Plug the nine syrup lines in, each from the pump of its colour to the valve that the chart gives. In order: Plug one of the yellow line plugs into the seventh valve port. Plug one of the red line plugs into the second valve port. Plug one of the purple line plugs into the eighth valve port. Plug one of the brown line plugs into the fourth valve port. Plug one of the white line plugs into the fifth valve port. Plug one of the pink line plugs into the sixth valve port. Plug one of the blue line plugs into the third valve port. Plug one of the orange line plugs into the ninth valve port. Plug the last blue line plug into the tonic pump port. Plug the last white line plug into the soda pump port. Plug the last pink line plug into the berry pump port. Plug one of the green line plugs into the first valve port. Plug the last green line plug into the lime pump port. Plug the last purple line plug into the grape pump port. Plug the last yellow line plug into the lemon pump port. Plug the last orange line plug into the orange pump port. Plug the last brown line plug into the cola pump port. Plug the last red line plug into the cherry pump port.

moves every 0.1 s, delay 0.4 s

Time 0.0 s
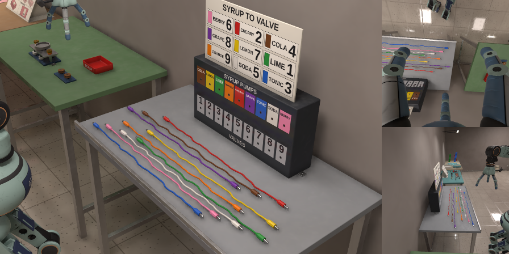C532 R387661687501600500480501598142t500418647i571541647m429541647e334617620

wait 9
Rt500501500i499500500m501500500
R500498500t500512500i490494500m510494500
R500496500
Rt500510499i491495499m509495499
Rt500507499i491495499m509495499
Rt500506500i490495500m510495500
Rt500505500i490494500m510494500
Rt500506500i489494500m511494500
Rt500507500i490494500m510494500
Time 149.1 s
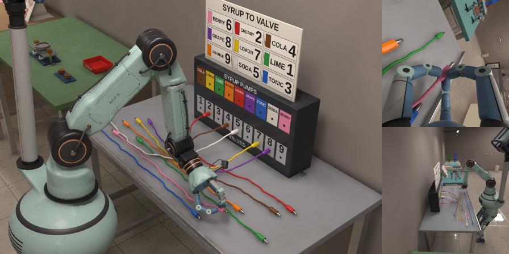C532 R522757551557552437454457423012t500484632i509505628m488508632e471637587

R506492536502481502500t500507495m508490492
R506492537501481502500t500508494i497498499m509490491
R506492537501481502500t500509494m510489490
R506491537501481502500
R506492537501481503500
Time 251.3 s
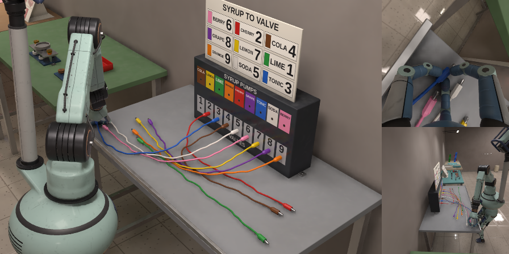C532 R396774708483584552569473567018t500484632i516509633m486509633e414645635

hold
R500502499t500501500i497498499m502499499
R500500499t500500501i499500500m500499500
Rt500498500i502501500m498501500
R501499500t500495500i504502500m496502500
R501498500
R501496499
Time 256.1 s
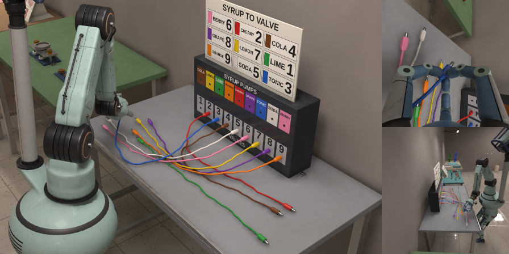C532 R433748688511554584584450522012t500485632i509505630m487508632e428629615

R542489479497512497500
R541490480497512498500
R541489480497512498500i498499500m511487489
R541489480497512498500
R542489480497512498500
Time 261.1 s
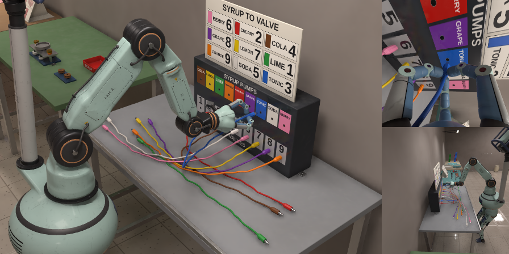C532 R550724635584518551546427450011t500486631i513505631m489505631e466633588

hold
hold
hold
hold
hold
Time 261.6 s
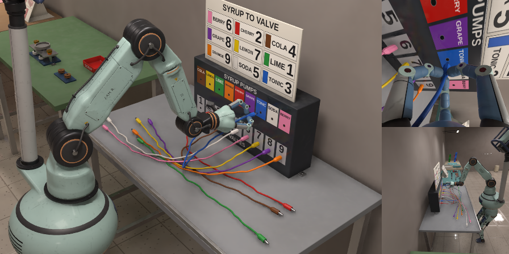C532 R550724634584517551546427450010t500487632i512505631m489505632e466633588

hold
hold
R503500501500497499500
R505502502501494499500
R506503502501494499500
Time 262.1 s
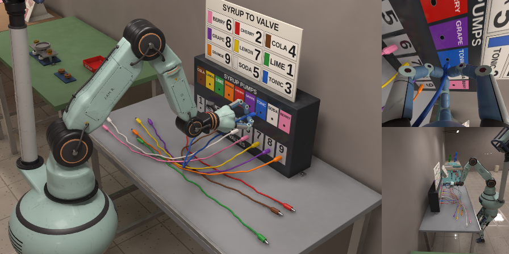C532 R550724634584518551546427450010t500487632i512505631m489505631e466633588

R506502502501494499500
R505501501500496499500
R504501501
R504501501
R504500501
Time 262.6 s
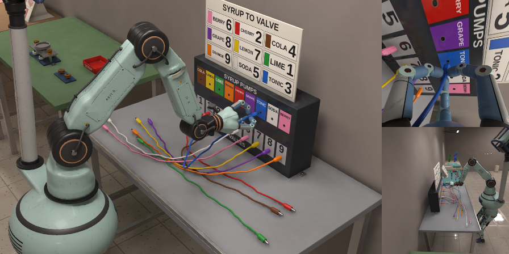C532 R552725636580516558549427453011t500487632i512505631m488505632e469636587

R503500501i495497497m507498495
R502500502
R502500502
hold
Rt500505496i494496496m509497494
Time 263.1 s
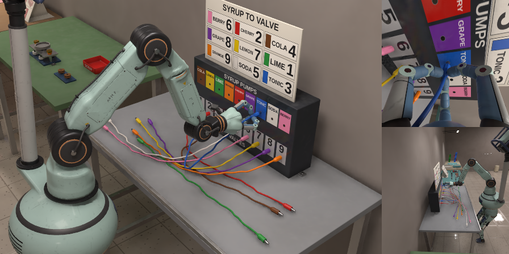C532 R554725636579515560549426454011t500487632i512505631m488505632e470637587

Rt500506495i492496495m510497493
Rt500507495i491495495m511496492
R501500501
R502499502
R503499503
R504500504
R505500504
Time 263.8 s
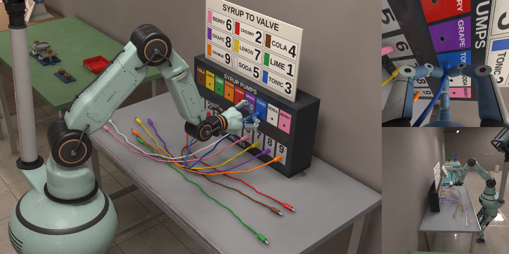C532 R554725637579515560549426454011t500487631i512505631m488506632e470637587

R505500504
hold
hold
hold
R501500501t500504497i495498497m506498496
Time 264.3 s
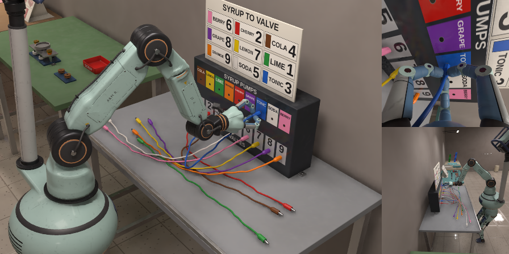C532 R556725638579515559549426454011t500487631i512505631m488506631e471637587

R500500500t500500501i499500500m501500500
R499500500t500498500i502501500m498501500
R500500500501500501500t500495500i504502500m496502500
R502500502504501504500t500491500i507504501m492505500
R503500503507501508500i506504501
R503500503509501510500i504504501m496504501
R503500502510502510500t500499501
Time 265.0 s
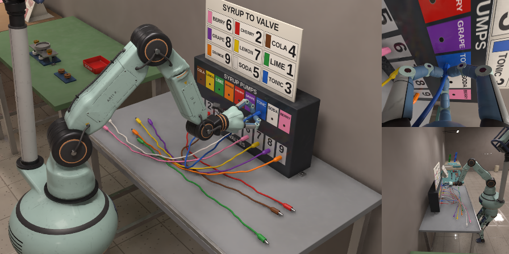C532 R555725638579516559549426454012t500486632i513506631m487506632e470637587

R502501501510502510500
R501501501509501510500
R500500500505501506500
R500500500
hold
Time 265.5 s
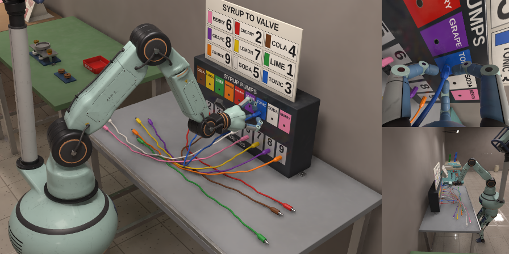C532 R557725639578519560558443442029t500477632i519511632m481511632e470636587

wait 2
Rt500506500i496498500m504497500
hold
Rt500505500
Rt500504500i496498500m504498500
Rt500503500i496498500m504498500
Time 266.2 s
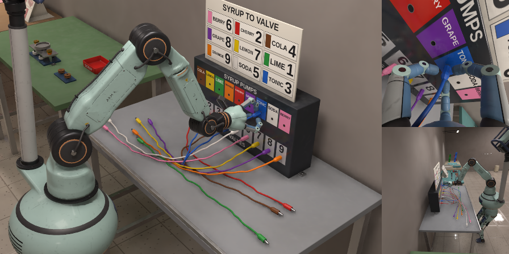C532 R557726639577521560562451438029t500478633i520511632m481511632e470636586

Rt500504500i496498500m504498500
Rt500499499i496498500m502499500
R501499500i496498500m500500499
Rt500503498i498498498m504498498
Rt500508496i494496495m509495494
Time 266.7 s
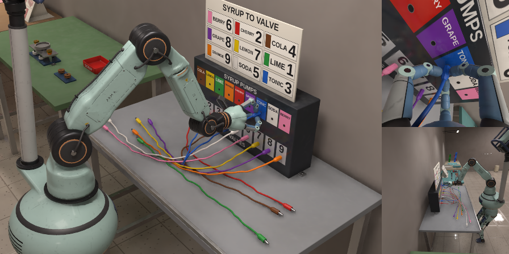C532 R557726639577521560562451439015t500485633i514508632m486508633e470636586

Rt500510495i492495493m511494493
hold
Rt500507496
Rm509493493
hold
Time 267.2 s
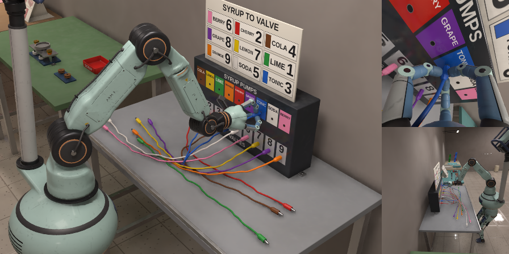C532 R557725639577521560562451438012t500486632i512507632m488507632e470636586

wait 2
R501501501
R502501501
R503500502t500508496i490494493
R504500503t500509495i489493492m511492492
R505500504t500510494i488493490m512491490
R506501504i488492490m513491490
R507501505
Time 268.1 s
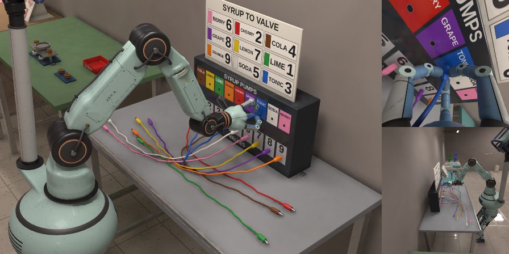C532 R557725639577521560562451438012t500486632i512507632m488507632e470636586

R507501505
R508501506
R508501507
hold
R505501504
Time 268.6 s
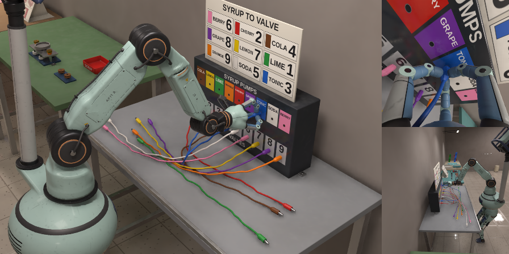C532 R558725639577521560562451438011t500486631i511507631m488507631e470637587

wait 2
R503501502t500505497i494496496m507496496
R500501500t500500501i499500500m501500500
R500501500t500498500i502501500m498501500
R500500500t500496500i503502500m496501500
R499496499t500493500i506504500m493503500
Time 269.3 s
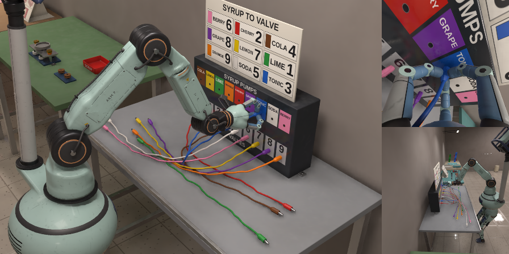C532 R559725640577521560562451438011t500486631i511507631m488507631e470637587

R497491498t500493500i506504501m493503501
R493485495m496503501
R489480492t500498500i503501501
R485476488
R479477487500499500500i501500501
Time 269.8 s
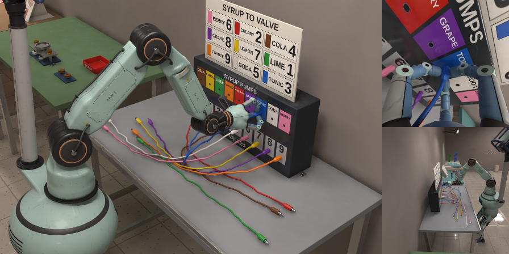C532 R558724640577521560562451438022t500480632i516509631m483509632e469635586

R469483501501496499500
R460491517502494498500
R456497525502492498500
R455502526502491498500
R456507525503491497500
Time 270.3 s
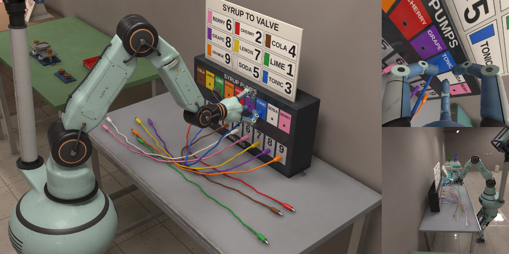C532 R550713635576520561562451439029t500477632i520511632m481511632e458625582

R456511525503491497500
R457514525503490498500
R458516525503490498500
R457517525503490498500
R457517524502490498500
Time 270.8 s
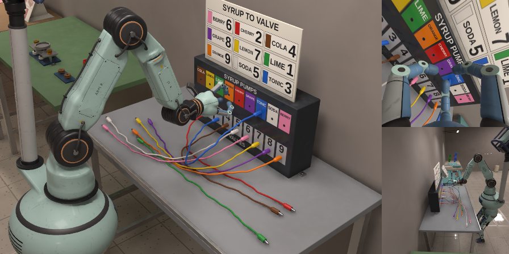C532 R525713648567514573568450446030t500477632i520511633m481511632e453624587

R457516524502489498500
R458515524502489499500
R459515524501489500500
R457516524500488500500
R457516524499487500500
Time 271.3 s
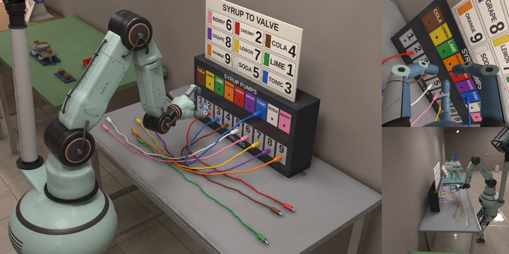C532 R501722661554509584575450457030t500477632i520511633m481511632e456631599

R457515524498487501500
R457515524496487501500
R458514524494487502500
R458514525491486502500
R458514524489485502500
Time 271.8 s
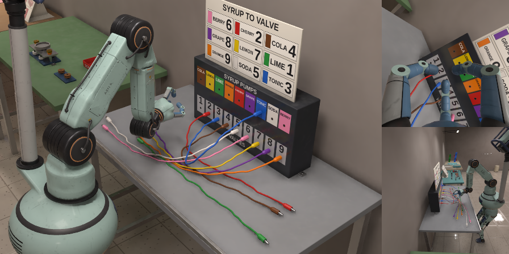C532 R477730675534508593583450474030t500477632i520511633m481511632e453638612

R461513522488486502500
R463511521486487501500
R467510519485487501500
R469509519484488500500
R472508517484489499500
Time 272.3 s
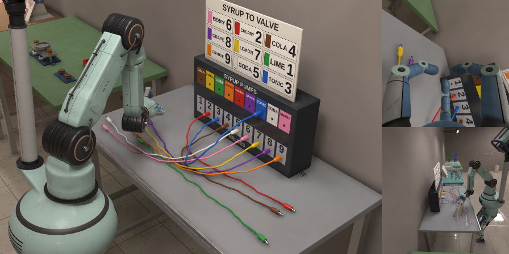C532 R453738688510523597587451503030t500477632i520511633m481511632e444637617

R473507516484489499500
R475506515484489498500
R476506514484490498500
R477506514483490497500
R479506513484491496500
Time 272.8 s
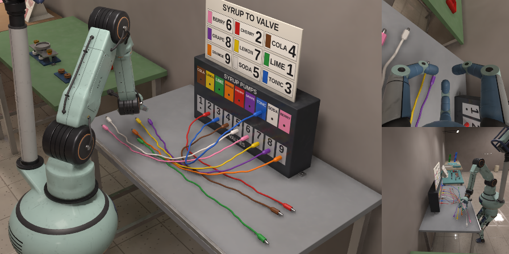C532 R435744698490549586583456535030t500477632i520511633m481511632e435631615

R482505512486492496500
R484505510488493496500
R486504509489493496500
R487504508489494496500
R487505508489494496500
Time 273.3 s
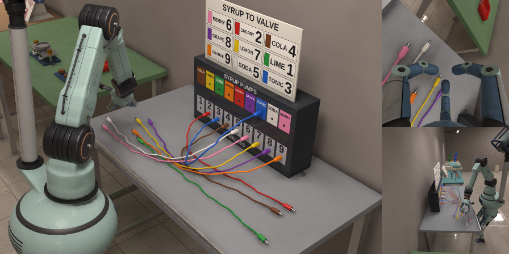C532 R423749705479573565572466561030t500477632i520511633m481511632e428630617

R487509508491495496500
R486518508493496497500
R487524507496498498500
R492523505498499499500
R497517502
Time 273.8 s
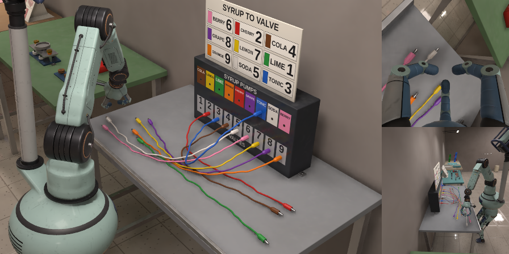C532 R415752709479586546561475575030t500477632i520511633m481511632e423634623

R499512499
R500509499
R500505500
hold
hold
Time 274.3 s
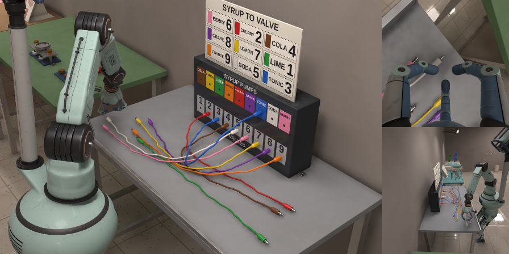C532 R411762712480589540558477578030t500477632i520511633m481511632e422641630

R501502496499495499500t500502500i498499500m502499500
R503504493499490499500t500505500i496498500m504497500
R504505493498488499500i496498500
R503505493498487498500t500504500i495498500m504497500
R503506492498487498500t500503500i496497500m504498500
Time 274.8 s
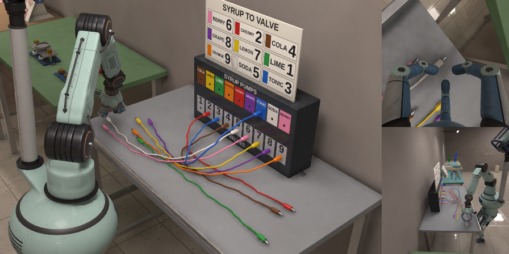C532 R411764711480589540557477579030t500477632i520511633m481511632e422641630

R503506492498488499500t500503500i496497500m504498500
R504505492498487499500t500503500i496497500m504498500
R503505493498487498500t500504500i495498500m504498500
R503505493498489498500t500504500i495498500m504498500
R503506494498491499500t500504500i495497500m504498500
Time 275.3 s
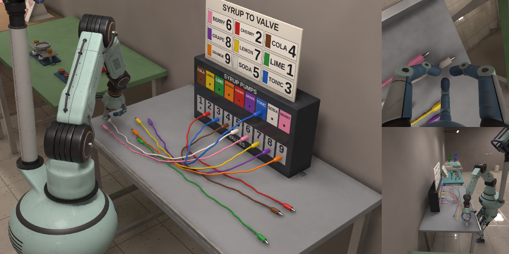C532 R413767707474591532537479591017t500483632i514508633m486508632e425643631

R502506496499494499500t500504500i495497499m504497500
R501505498500497499500t500504500i495497499m504497500
R499504499500499500500t500504501i497498500m504497500
R500504500t500505500
R500504500t500501499i497499498m503499498
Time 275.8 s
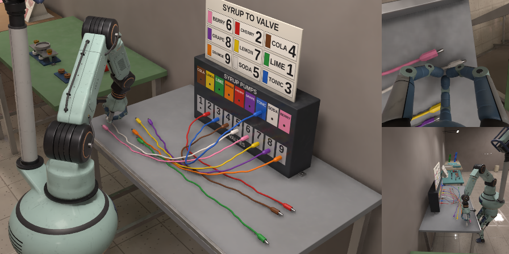C532 R414770703470593523517481597004t500489632i507504633m492505633e427645633

R500503500t500503497i494497496m506497496
hold
hold
hold
R500501500
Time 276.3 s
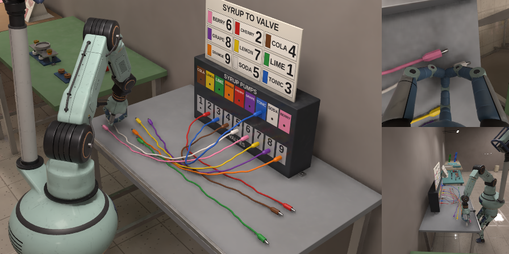C532 R414772702470593523515481597000t500492633i506503634m493504634e427647633

R500503500
R500504500
R500505500
R500505500
R500504500t500504498i493497496m507497496
R500504500
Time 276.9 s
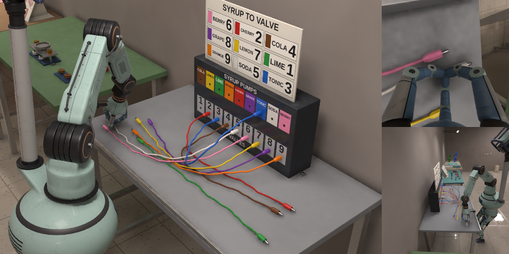C532 R414773702470593523515481597000t500492633i506503634m493503634e427647634

R500505500m506497496
R500500501
hold
hold
hold
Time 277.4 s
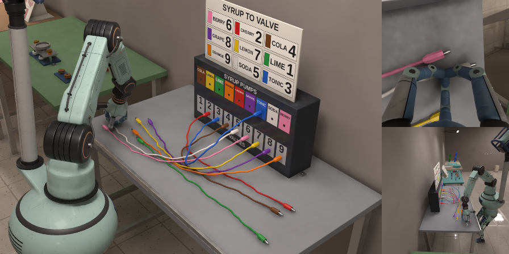C532 R414775702470593523515481597000t500492632i506503634m494503634e428648635

hold
hold
hold
R503501498500501500500
R510501495500504500500
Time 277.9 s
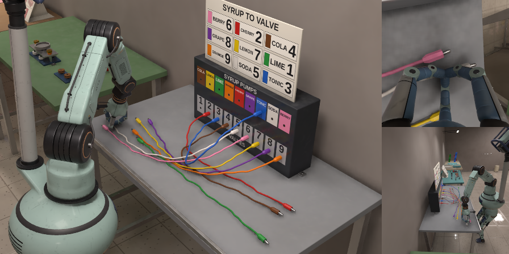C532 R414775703470593523515481597000t500492633i506503634m494503633e427648635

R515502493500507500500
R517502492500508500500
R517502491499508500500
R516502491499507500500
R516502492500507500500
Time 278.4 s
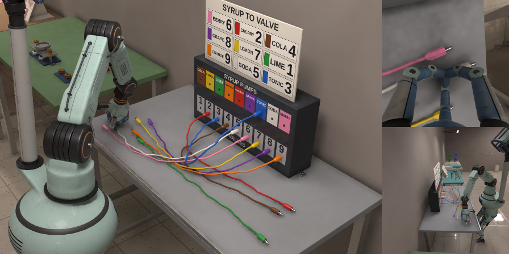C532 R418775701471593525521481596000t500493633i506503634m494503633e429647633

R517502492500508500500
R517502492500508500500
R517503491500508500500
R517502491500507500500
R517502491499507500500
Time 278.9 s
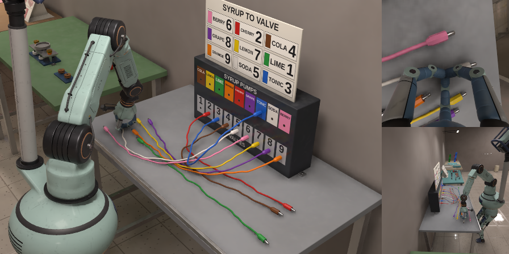C532 R426775697475593528534481592000t500493633i506503634m494503633e433645631

R514502493499506499500
hold
R502502499500501500500
hold
hold
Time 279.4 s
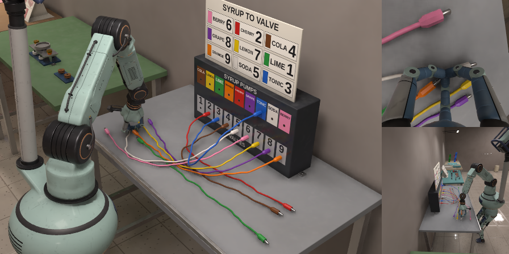C532 R434775693479593531545482587000t500493633i506503634m494503633e436643628

hold
R501497500t500501499i495498496m504498497
R501490499t500495500i503502498m497502499
R500484500t500487500i511507499m489507499
R500480500501500501500t500486500i513508499m487508499
